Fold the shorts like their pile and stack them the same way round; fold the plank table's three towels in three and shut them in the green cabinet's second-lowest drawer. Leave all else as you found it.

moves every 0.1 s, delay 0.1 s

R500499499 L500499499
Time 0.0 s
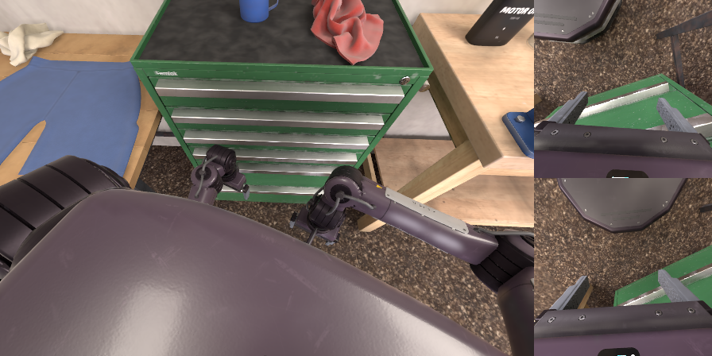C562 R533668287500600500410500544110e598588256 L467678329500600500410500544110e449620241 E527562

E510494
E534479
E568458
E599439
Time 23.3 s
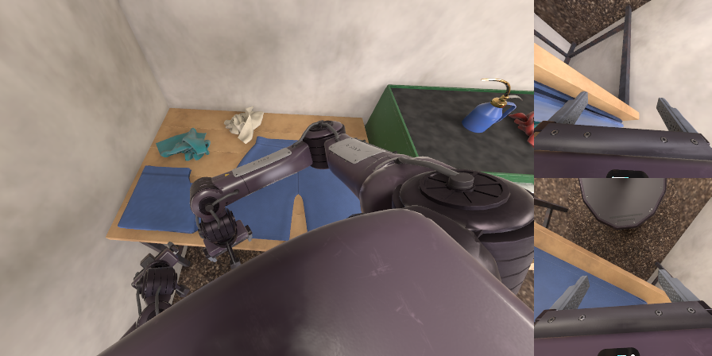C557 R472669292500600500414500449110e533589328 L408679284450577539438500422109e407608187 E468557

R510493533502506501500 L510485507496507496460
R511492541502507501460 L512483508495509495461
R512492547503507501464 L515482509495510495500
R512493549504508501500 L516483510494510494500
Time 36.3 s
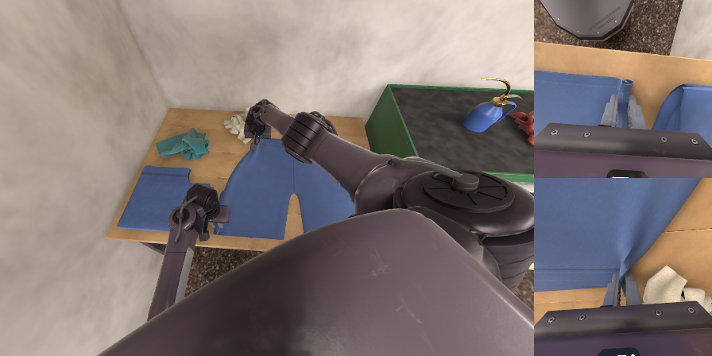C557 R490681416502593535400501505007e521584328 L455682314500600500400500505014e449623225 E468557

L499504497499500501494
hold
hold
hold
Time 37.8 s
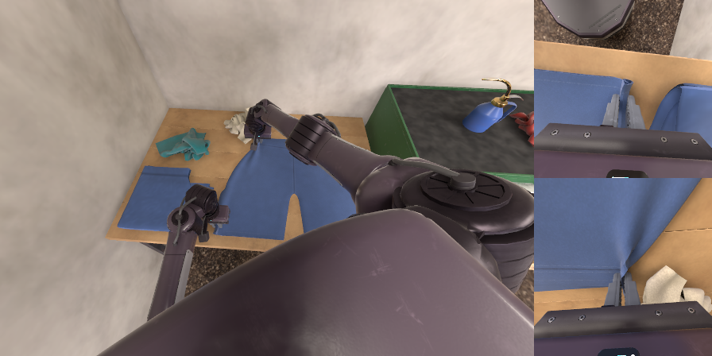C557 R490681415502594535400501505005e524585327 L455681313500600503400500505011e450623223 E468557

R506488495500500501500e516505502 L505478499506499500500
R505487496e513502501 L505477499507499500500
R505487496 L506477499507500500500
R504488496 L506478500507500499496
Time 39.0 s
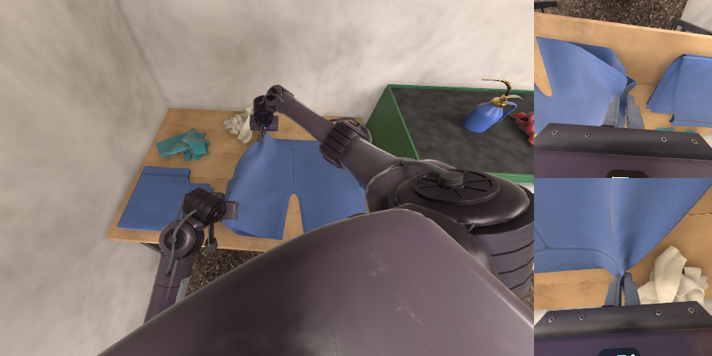C557 R497668415502593537400500505005e544590328 L467652315501593536400499504009e447625211 E468557

R505493499501500500500 L510486499505500499500
R503494499 L508490500504500500500
R502497499 L504494499
R500498499
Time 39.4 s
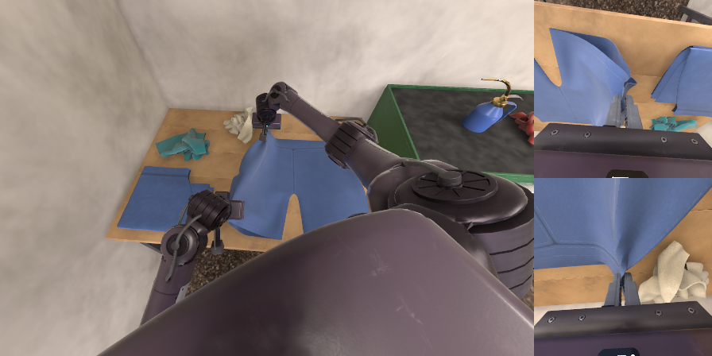C557 R499665415502592538400500505005e547590328 L471647315501591542400499504005e442624210 E468557

L500500498500501499497
hold
L500499499501500500500
hold
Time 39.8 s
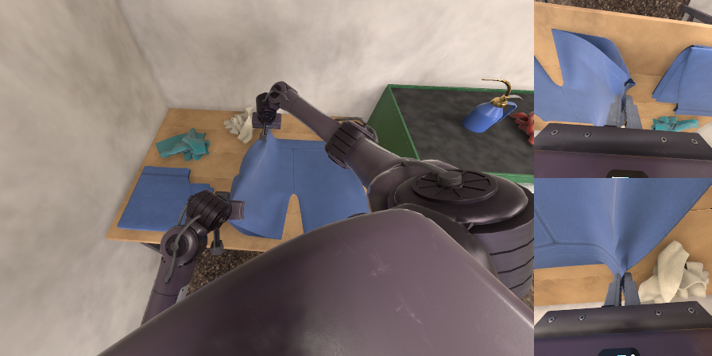C557 R499665415502592538400500505005e547590328 L471647315502590543400500505003e443625210 E468557

hold
hold
R500499498501500500500 L500499498500500500497
hold
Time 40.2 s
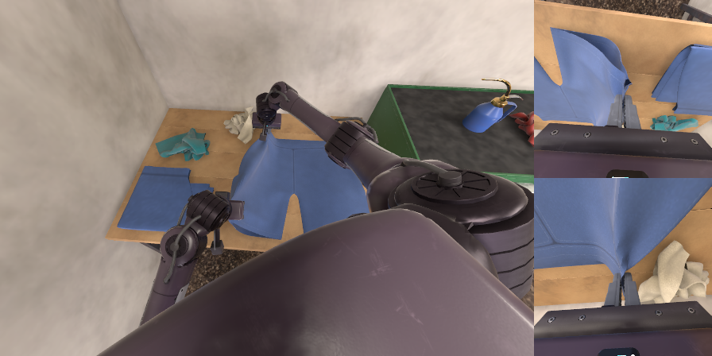C557 R499665415502592538400500505005e547590328 L471647315502590543400500504002e442624210 E468557

hold
hold
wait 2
B498498501
B494492504
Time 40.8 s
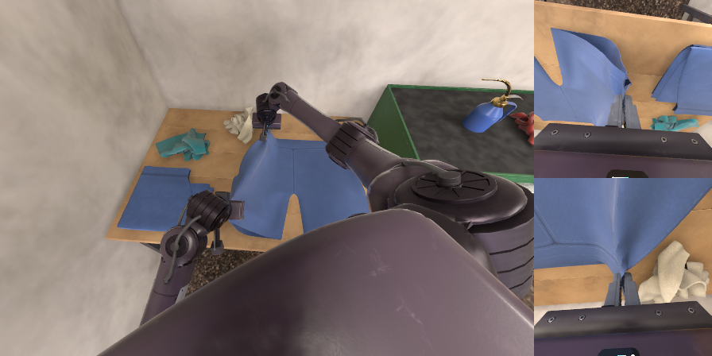C557 R499665415502592539400500505005e548590328 L471647315502590543400500504002e442625210 E468557

B488484508
B482477511
B477470514
B473464517
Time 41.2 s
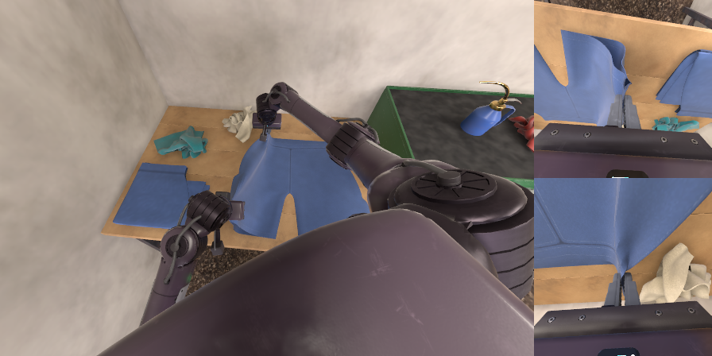C557 R500665415502592539400500505005e548590328 L472647314502590543400500504002e441624210 E468557

B469459519
L500500500 B466455521
B463451524
B461448525
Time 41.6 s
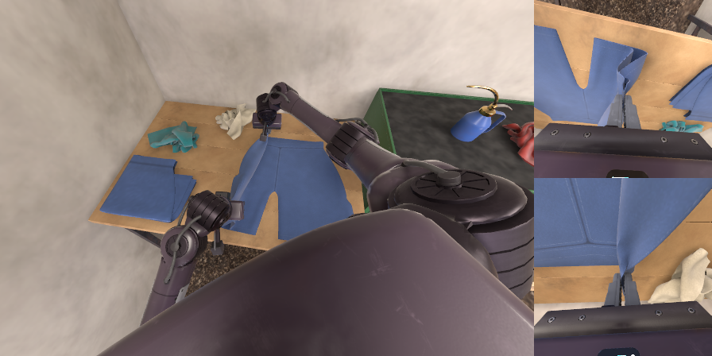C557 R499665415502592539400500505005e546590328 L471647315502590543400500504002e439625211 E468557

B460446526
B460445526
B460446526
B461448525
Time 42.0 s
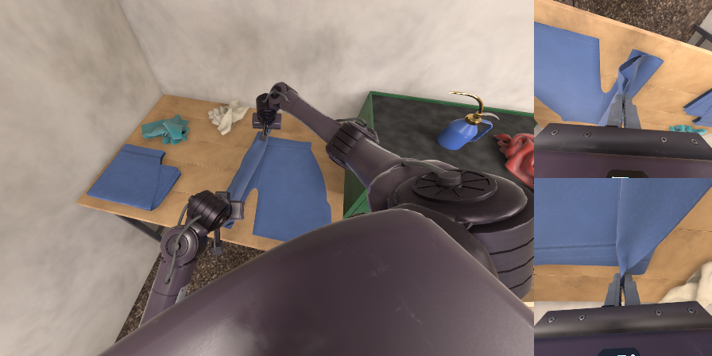C557 R499665415502592539400500505005e545590328 L471647315502590543400500504002e438625211 E468557

B463451524
B466454522
B469458520
B473464517
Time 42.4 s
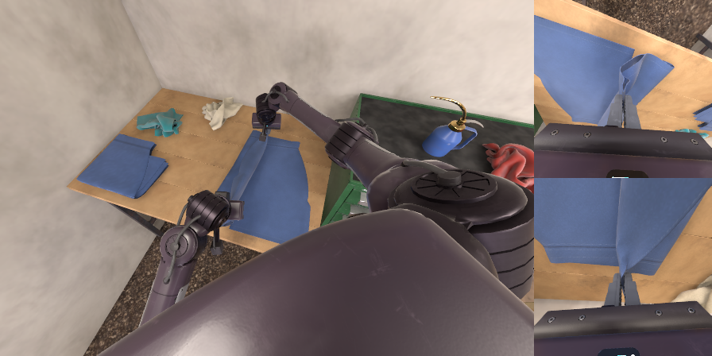C557 R498665415502592539400500505005e545590328 L470647315502590543400500504002e439625211 E468557

B477470514
B482476511
B487483509
B493491505
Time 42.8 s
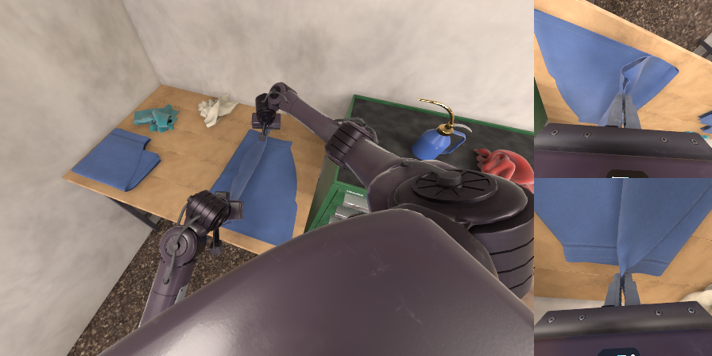C557 R498665415502592539400500505005e545590328 L470647315502590543400500504002e440625210 E468557

hold
hold
hold
hold
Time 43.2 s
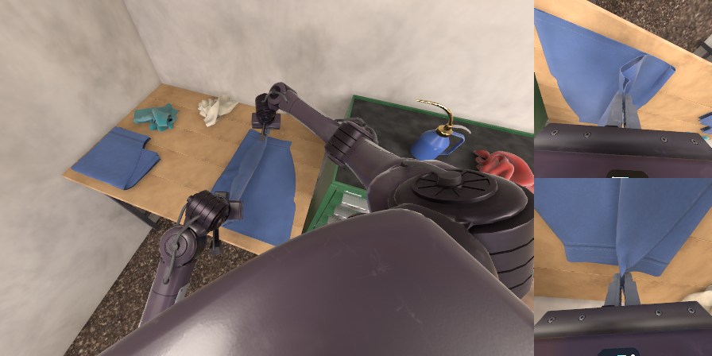C557 R498665415502592539400500505005e547590328 L470647315502590543400500504002e443625209 E468557

R503498498
hold
hold
hold
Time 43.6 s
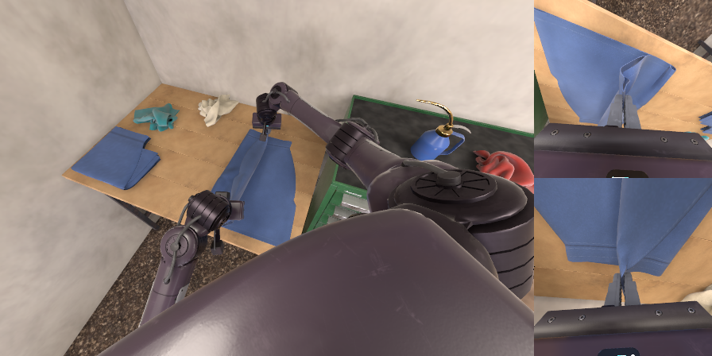C557 R499665415502592539400500505005e548590328 L471647315502590543400500504002e442624210 E468557

hold
hold
hold
R501498498500501501500 L503500498500501501500
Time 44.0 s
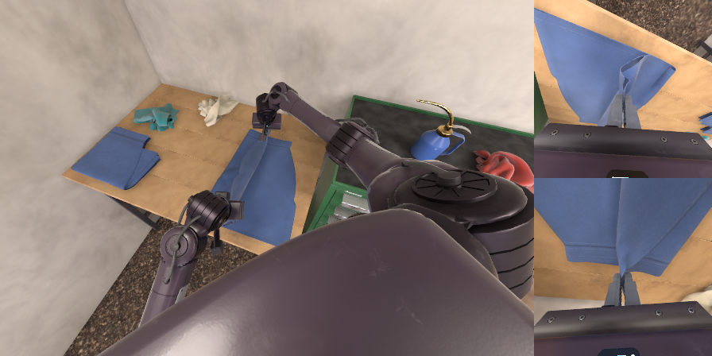C557 R499665415502592539400500505005e548590328 L471647315502590543400500504002e442625210 E468557

R502499498501502501500 L506501497500502502500
R503499498501503501500 L508502497501504503500
R503499498501504502500 L510503497501505503500
R503499499501505503500 L513504496500506503500
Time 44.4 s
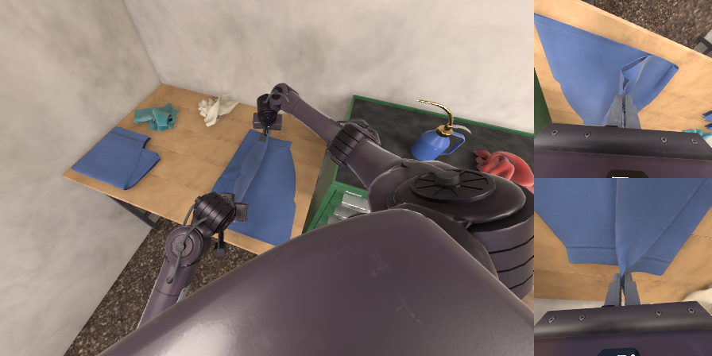C557 R500666415502592539400498509005e549591327 L474648314501590543400496509002e440624211 E468557

R505500499501505503500 L515505495500506504500
R506501498501506503500 L516506496501507505500
R506501498501506503500 L516508496501507505500
R505501498502506503500 L516509495500507505500
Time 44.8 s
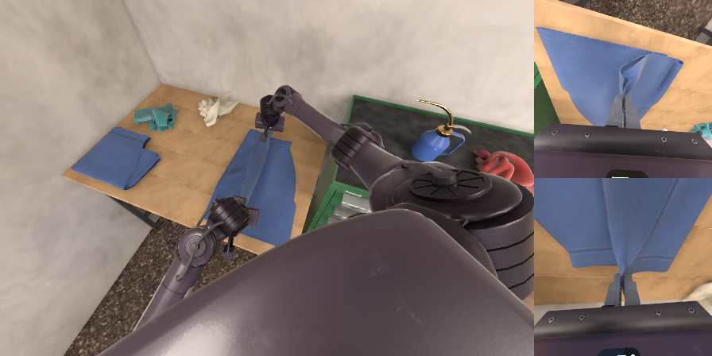C557 R502666415501592540402493517005e551592326 L480651313499590544402490519002e435623215 E468557

R506502498502506503500 L516508495500507504500
R506502498501505503500 L516509495500507504500
R506502497501505503500 L516510495501507505500
R506502498501506503500 L515510495501505505500
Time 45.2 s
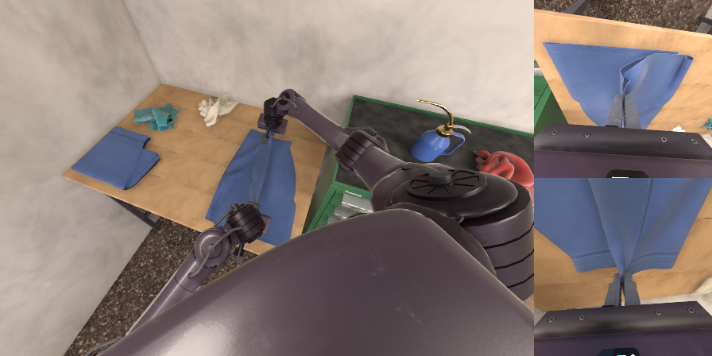C557 R504668414500591542404488525005e554594325 L488655312497590544406483529002e431621220 E468557

R507503498501506503500 L514511495501503505500
R506504497502504504500 L515512495502501506500
R506504498502502505500 L515513495502500507500
R507504498502501506500 L514515494501500506500
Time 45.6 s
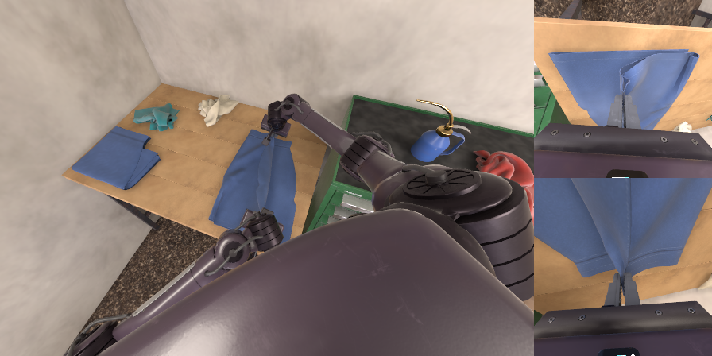C557 R507670414498590544407483532005e557596323 L494661310490588546409473531002e428618229 E468557

R507505498503500506500 L515516494502500506500
R506506497503500506500 L514517494502500506500
R507506497502500506500 L513518495502500506500
R506506498502500505500 L512517495501500506500
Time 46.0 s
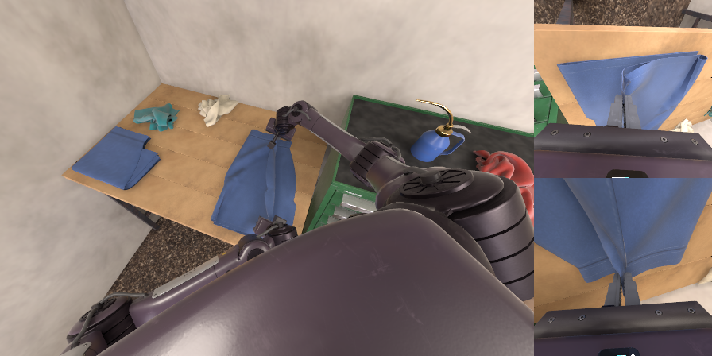C557 R510673414490588546409473532005e563598320 L500669308482586548412464530002e430614239 E468557

R506505499502500505500 L510514496501500505500
R505504498502500504500 L509511496501500503500
R503503498 L507508496501500502500
R501501498501500501500 L503504497
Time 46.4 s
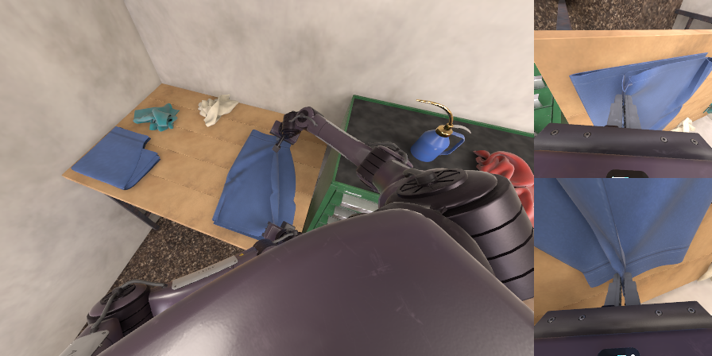C557 R512676413484586548411467531005e567599317 L505675307476583550414457529002e436612244 E468557

hold
hold
hold
hold
L500499498500500501500
